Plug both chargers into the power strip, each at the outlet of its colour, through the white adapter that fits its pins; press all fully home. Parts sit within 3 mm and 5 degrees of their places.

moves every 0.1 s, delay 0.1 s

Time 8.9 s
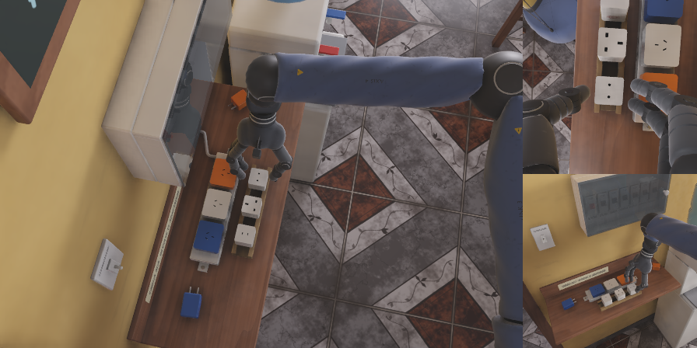C571 R492814366494594467402501520056t500461676i515538678m485539678e602709365

R500510497t500508499i500493499m500493499e497505501
R500504498t500497501i500501501m500501501
hold
Ri500503501
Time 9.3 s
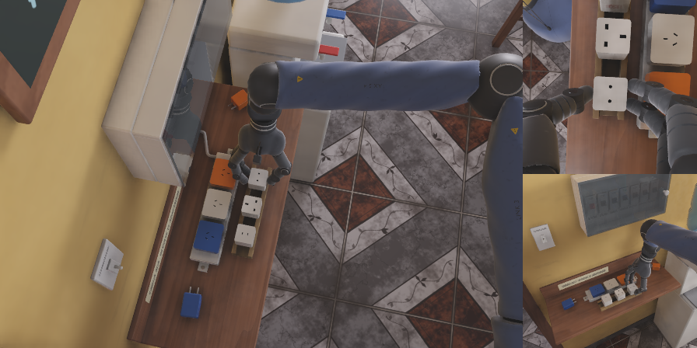C571 R492818366494594467402501521045t500466676i515534677m485534677e602710366

hold
Rm500501500
hold
R500498498
R500497497
hold
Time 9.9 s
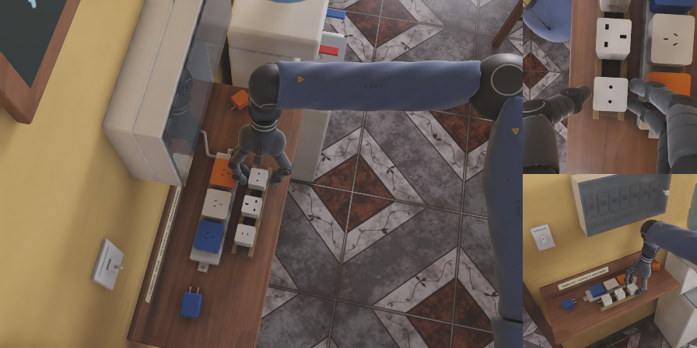C571 R492818366493594467402500521052t500462676i515536678m485536678e602710366

hold
R500498499
hold
Rt500506500i500493500m500493500
Rt500502500i500498500m500498500
Rt500510498i500492498m500492498
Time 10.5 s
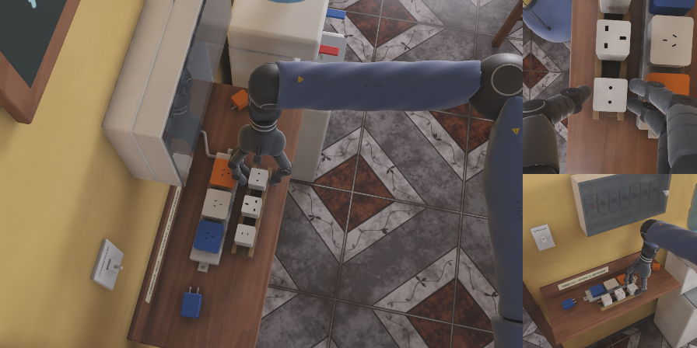C571 R492818365493594467402500521046t500465676i515533678m485533678e602710366

Rt500504500i500495500m500495500
Rt500504500
Rt500505499i500496499m500496499
Rt500517494i500488496m500488496
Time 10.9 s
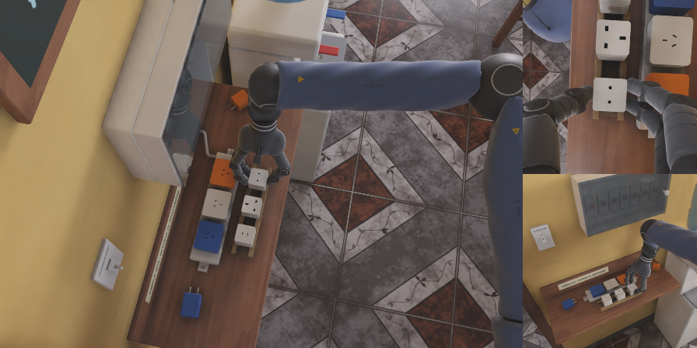C571 R492818365493594467402500521038t500469676i515529678m485530678e602710366

Rt500527490i500480493m500480493
R500497498t500527489i500480493m500480493
R500492498t500527490i500478493m500478493
R500487498
R500483499
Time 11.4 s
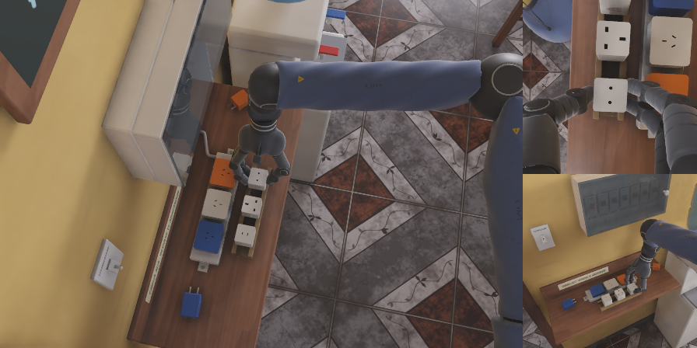C571 R492816365493594467402500521036t500471675i515529677m485529677e603709365

R503479497500499500500
R508476492501497500500
R511475487503491502500
R511478483506478506500e510482495
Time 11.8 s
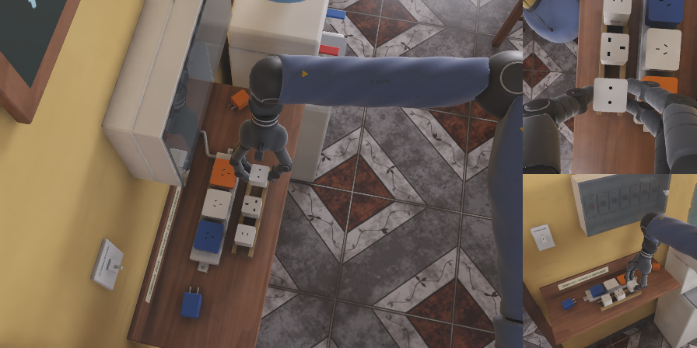C571 R494808364494595468402499517036t500471675i515529677m485529677e607705364

R508481480509467508500e506479493
R504485477510462508500e499478492
R500489476510460507500
R496491476511459506500
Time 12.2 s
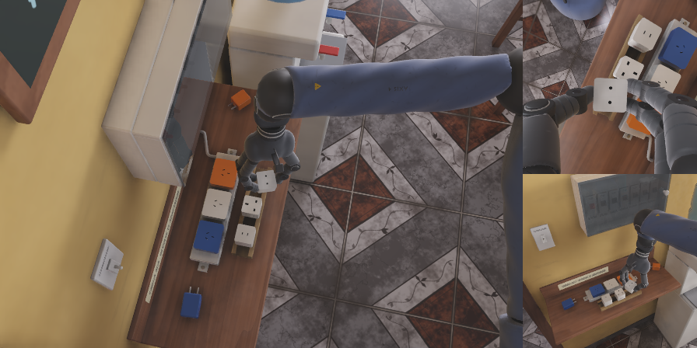C571 R497801355496598478406489468036t500471675i515529677m485529677e608695361

R492493476510458505500e484480491
R489493477510458503500e479479490
R488495477510459502500e475480489
R486497477509459501500e473480488
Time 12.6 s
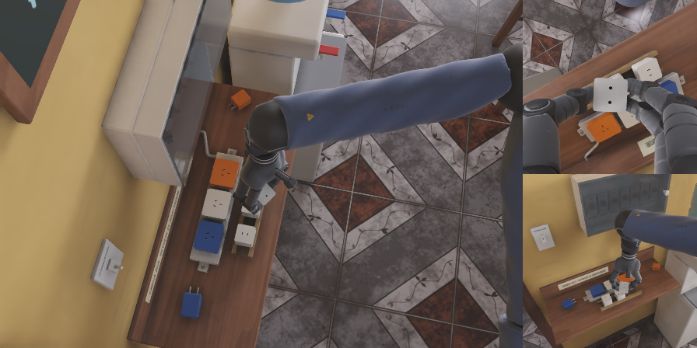C571 R493799346499600492445493417036t500471675i515529677m485529677e600685356

R483498478509458499500e468480486
R481499479508458498500e464482485
R479500479508458497500e462483483
R478501481508459495500e460484481
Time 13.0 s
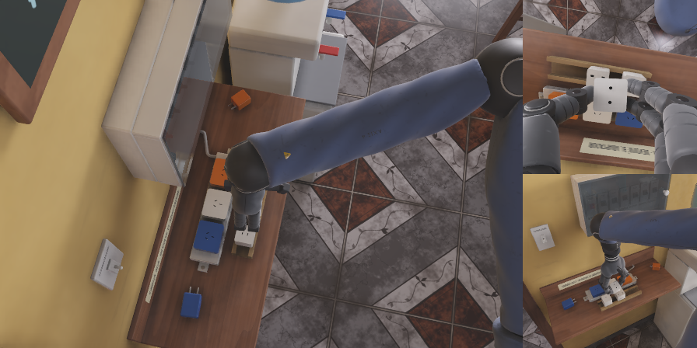C571 R486799338502600505505505400036t500471675i515529677m485529677e584676349

R477503482508459494500e457485478
R475504483508459493500e455486476
R474506484507459491500e453488475
R472508486507459490500e451491473
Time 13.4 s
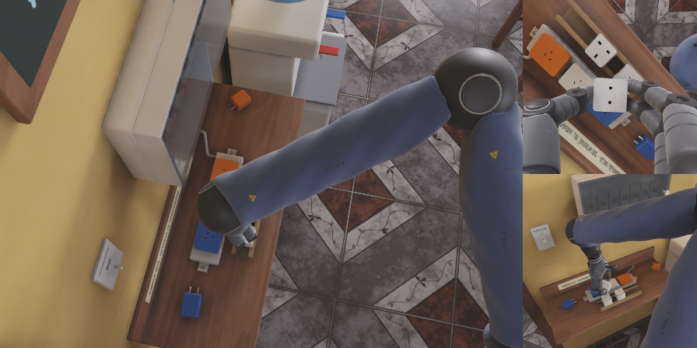C571 R475801331505598519563512424036t500471675i515529677m485529677e564669338

R472509489506462490500e454494473
R476509492505467490500
R481508494505474492500
R487508497503484495500
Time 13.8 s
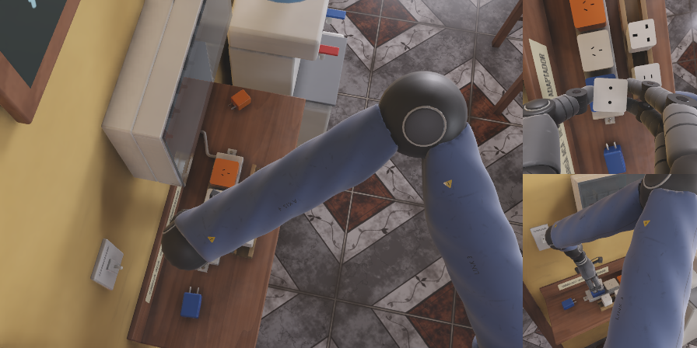C571 R464805327507595530595503468036t500471675i515529677m485529677e546667327

R492507498502492497500e487513501
R496504498501496499500
hold
hold
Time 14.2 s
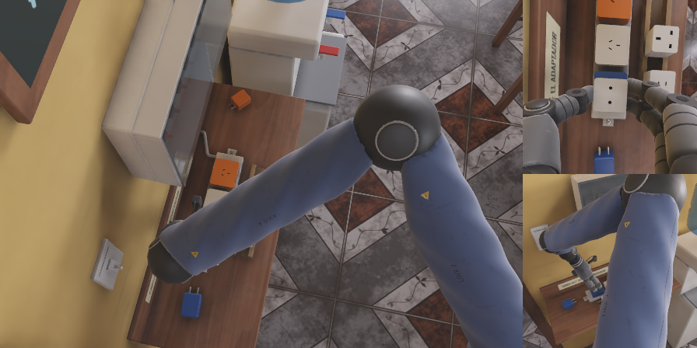C571 R461808327507594533598499480036t500471675i515529677m485529677e543670327

hold
hold
hold
R502500499
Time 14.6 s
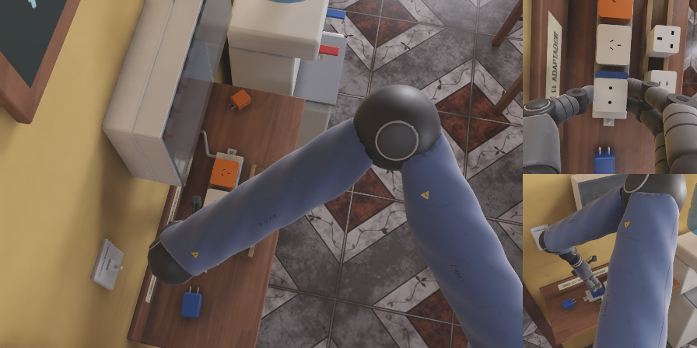C571 R461808327507594533598500480036t500471675i515529677m485529677e543670326

R503501499501501499500
R503502498
R501502498
R501502499
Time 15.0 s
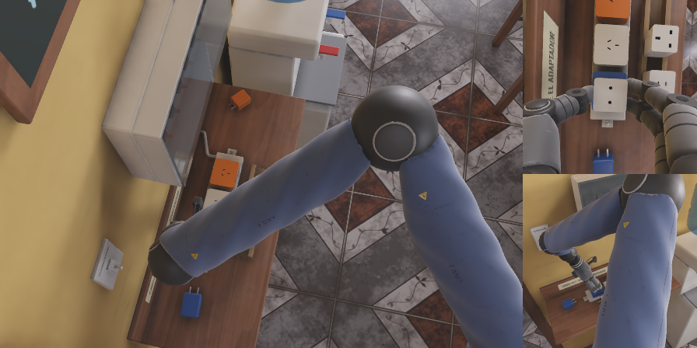C571 R462809327508594534598499479036t500471675i515529677m485529677e542670326

R500502499
R500502498
R500503498
R500504498
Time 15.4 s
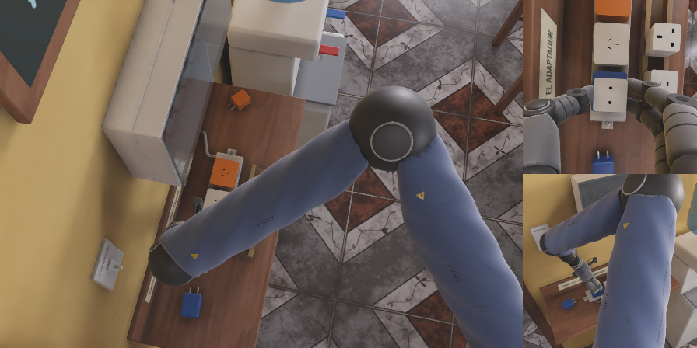C571 R461811327508594534598499479036t500471675i515529677m485529677e541671327

R501504499
R501505499
R501506498
R500506498
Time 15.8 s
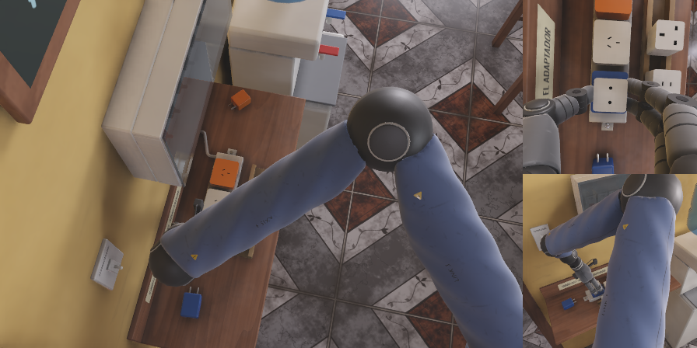C571 R461813327508594534598499479036t500471675i515529677m485529677e541673327

R500506499
R501508499
R501509499
R500510499
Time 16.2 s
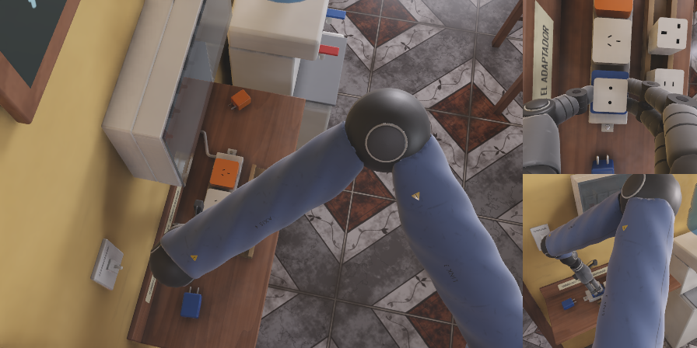C571 R461814327508594534598499479036t500471675i515529677m485529677e540674328

R500510498
R500499499500500500500
hold
hold
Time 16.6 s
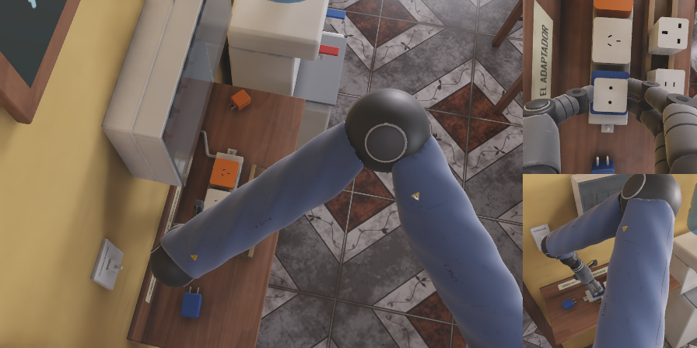C571 R461814327508594534598499479036t500471675i515529678m485529677e540674328

hold
R500499498
hold
Rt500523491i500481494m500481494
Rt500510497i500492498m500492498
Rt500499500i500501500m500501500
Rt500498500i500502500m500502500
Rt500497500i500503500m500503500
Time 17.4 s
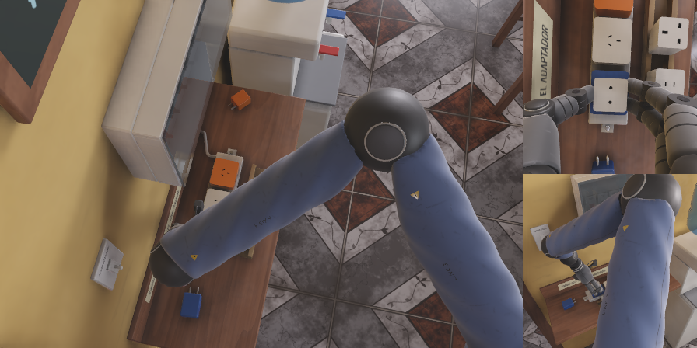C571 R461814327508594534598499479040t500469675i515531678m485531678e540674328

Rt500497500i500503500m500503500
Rt500490500i500510500m500509500
Rt500491501
Rt500493501
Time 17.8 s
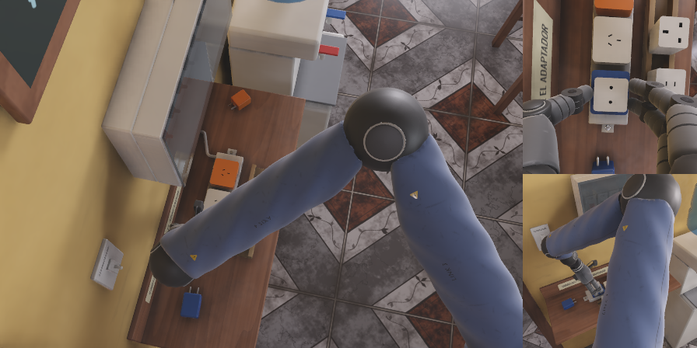C571 R461815327508594534598499479056t500461676i515539678m485538678e540674328

Rm500503500
Rt500498500
Rt500499500
R501498498
R500489496
R498477492
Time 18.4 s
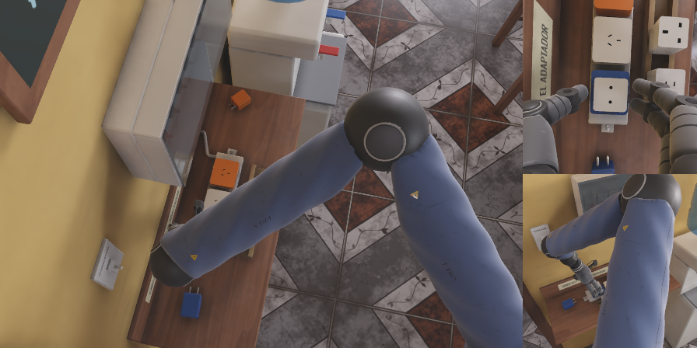C571 R462814327508594534598499479061t500457676i515541678m485541678e541673327

R495469480500499500500
R493469467500498500500
R490479454500498500500e485487477
R487490445500498500500
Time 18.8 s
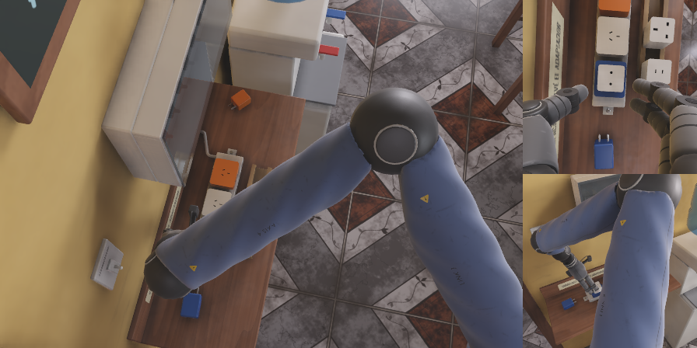C571 R459802317507594534598500481062t500457676i515541678m485541678e539666320

R486500441500497499500
R487505442500497500500
R489512450500497500500e471507479
R491517461e474510483
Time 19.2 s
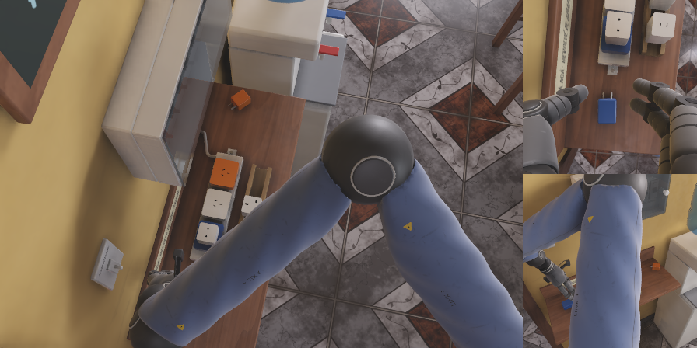C571 R454802295506593535599500484062t500457676i515541678m485541678e530666312

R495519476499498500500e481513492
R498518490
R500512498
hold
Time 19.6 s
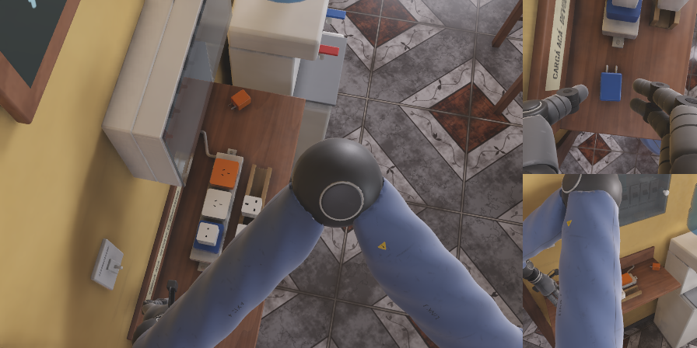C571 R451811284505594535599499487062t500457676i515541678m485541678e521670307

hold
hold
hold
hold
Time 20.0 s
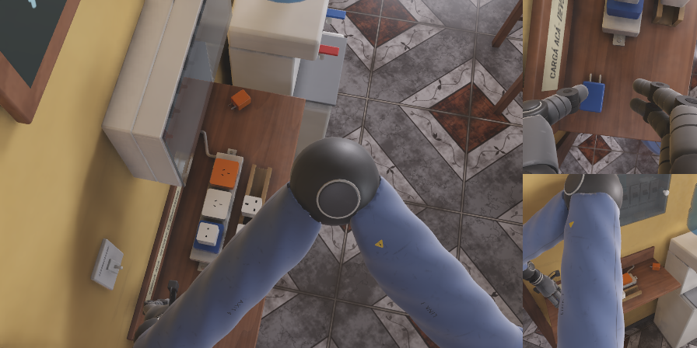C571 R451812284505594534599500487062t500457676i515541678m485541678e521670307

hold
R499504492501503500500
R497509484501507500500
R496513482500507500500
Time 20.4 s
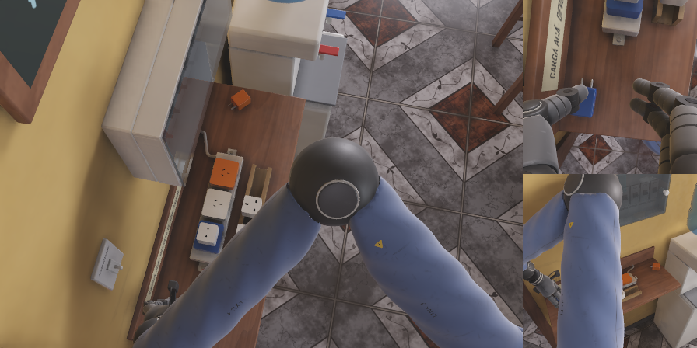C571 R451813282506594535599500484062t500457676i515541678m485541678e518672305

R497514484500506500500
R499512491
R501509496
R501505499
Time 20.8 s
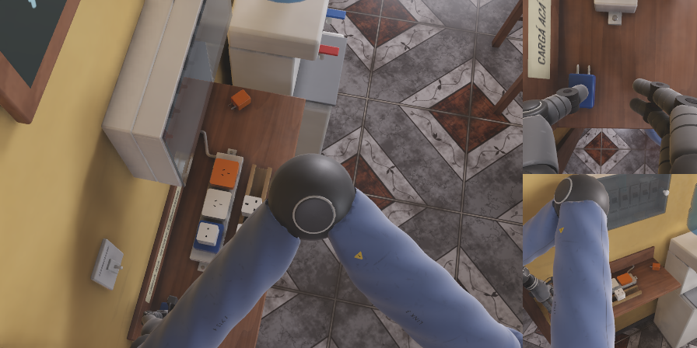C571 R450819278508594534597500477061t500458676i515541678m485541678e513677304

R501505499
R500505499500500499500
hold
R501504499t500499501
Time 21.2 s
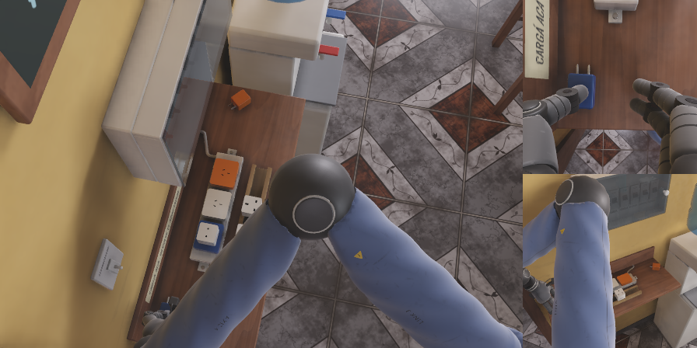C571 R450820278507594535597502477061t500458676i515541678m485541678e513677304

hold
hold
R501502499t500498502
R502501498
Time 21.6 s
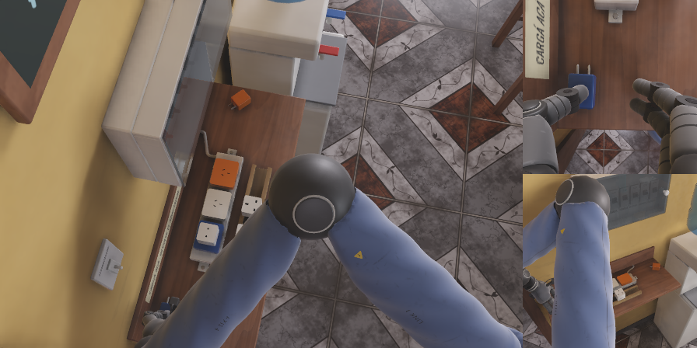C571 R450819278506594535597502477061t500458676i515541678m485541678e513677304

R507500497
R513501496
R516501496
R517500496t500503500
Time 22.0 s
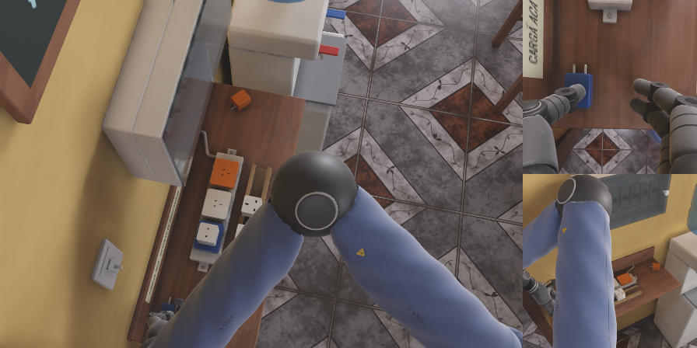C571 R454819277506594535597502477066t500453678i515541678m485541678e515676305

R517500496t500504499
R515500496t500504499
R510500497t500504499
hold
